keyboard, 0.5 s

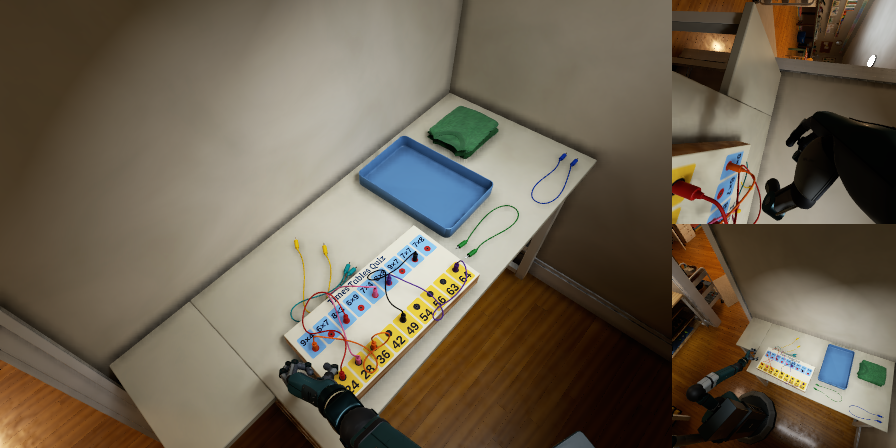R -130 938 338, 2 60 80, -99 -8 8, 36, tips 15 12 112, 15 82 113, 7 44 74. Base. Camera 1098, -6 79 61, 100 8 0

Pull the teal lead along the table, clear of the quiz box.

> a8 r12 w4 q1
